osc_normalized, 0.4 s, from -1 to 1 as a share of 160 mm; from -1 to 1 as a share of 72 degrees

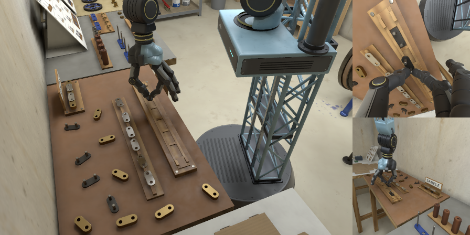R 453 165 82, -3 19 -98, -98 20 6, 3, tips 0 -14 175, 30 94 176, 0 12 177, -30 95 176. Camera 404 949 672, -4 -74 -67, -100 6 -1

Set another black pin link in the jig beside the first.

[-0.019, -0.017, -0.032, -0.005, -0.004, 0.002, 1.00, 0.000, 0.000, 0.000, 0.000, 0.000, 0.000, 0.000, 0.000, 0.000, 0.000, 0.000, 0.000]
